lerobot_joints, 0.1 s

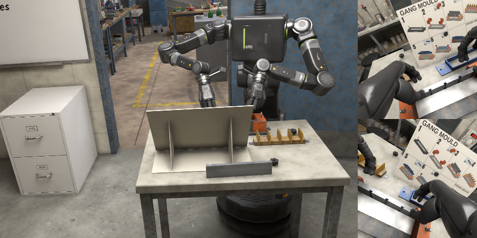R joints 68 51 -84 110 51 -51 52, 468 -133 126, -6 16 -98, 94 34 0, 26, tips 15 26 124, 24 67 126, 6 67 125, -10 41 66, -21 39 60. L joints 42 25 -66 121 11 -95 98, 412 21 126, 12 -32 -94, -94 -34 0, 26, tips 15 -26 124, 23 -67 126, 6 -67 125, -10 -40 66, -21 -39 60. Torso joints 374. Base. Camera 1926 311 765, -84 -36 -40, -37 93 -7
{"right_j1.pos": 67.6, "right_j2.pos": 50.6, "right_j3.pos": -83.9, "right_j4.pos": 110.4, "right_j5.pos": 51.4, "right_j6.pos": -51.2, "right_j7.pos": 51.8, "right_grip.pos": 27, "right_thumb_x.pos": 14.8, "right_thumb_y.pos": 26.0, "right_thumb_z.pos": 124.1, "right_index_x.pos": 23.8, "right_index_y.pos": 67.1, "right_index_z.pos": 125.5, "right_middle_x.pos": 6.0, "right_middle_y.pos": 67.2, "right_middle_z.pos": 125.2, "right_ring_x.pos": -9.5, "right_ring_y.pos": 40.6, "right_ring_z.pos": 66.2, "right_little_x.pos": -21.5, "right_little_y.pos": 38.8, "right_little_z.pos": 59.6, "left_j1.pos": 41.8, "left_j2.pos": 24.8, "left_j3.pos": -66.0, "left_j4.pos": 121.3, "left_j5.pos": 11.1, "left_j6.pos": -95.4, "left_j7.pos": 97.5, "left_grip.pos": 27, "left_thumb_x.pos": 15.2, "left_thumb_y.pos": -26.3, "left_thumb_z.pos": 124.3, "left_index_x.pos": 23.3, "left_index_y.pos": -67.0, "left_index_z.pos": 125.6, "left_middle_x.pos": 6.0, "left_middle_y.pos": -67.5, "left_middle_z.pos": 125.2, "left_ring_x.pos": -9.5, "left_ring_y.pos": -39.9, "left_ring_z.pos": 65.7, "left_little_x.pos": -21.4, "left_little_y.pos": -39.2, "left_little_z.pos": 59.9, "t1.pos": 374.5, "forward.pos": 0.0, "left.pos": 0.0, "turn_left.pos": 0.0}

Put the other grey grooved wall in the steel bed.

{"right_j1.pos": 67.2, "right_j2.pos": 51.1, "right_j3.pos": -83.7, "right_j4.pos": 111.4, "right_j5.pos": 51.1, "right_j6.pos": -51.2, "right_j7.pos": 52.7, "right_grip.pos": 29, "right_thumb_x.pos": 14.7, "right_thumb_y.pos": 25.5, "right_thumb_z.pos": 124.2, "right_index_x.pos": 23.8, "right_index_y.pos": 68.6, "right_index_z.pos": 125.5, "right_middle_x.pos": 6.0, "right_middle_y.pos": 68.7, "right_middle_z.pos": 125.2, "right_ring_x.pos": -9.6, "right_ring_y.pos": 40.6, "right_ring_z.pos": 66.3, "right_little_x.pos": -21.3, "right_little_y.pos": 38.8, "right_little_z.pos": 59.7, "left_j1.pos": 41.5, "left_j2.pos": 25.1, "left_j3.pos": -66.2, "left_j4.pos": 122.2, "left_j5.pos": 10.9, "left_j6.pos": -95.7, "left_j7.pos": 97.6, "left_grip.pos": 29, "left_thumb_x.pos": 15.1, "left_thumb_y.pos": -24.9, "left_thumb_z.pos": 124.3, "left_index_x.pos": 23.3, "left_index_y.pos": -68.5, "left_index_z.pos": 125.6, "left_middle_x.pos": 6.0, "left_middle_y.pos": -69.0, "left_middle_z.pos": 125.2, "left_ring_x.pos": -9.5, "left_ring_y.pos": -40.3, "left_ring_z.pos": 65.9, "left_little_x.pos": -21.2, "left_little_y.pos": -38.6, "left_little_z.pos": 59.4, "t1.pos": 374.5, "forward.pos": 0.0, "left.pos": -0.3, "turn_left.pos": 0.0}
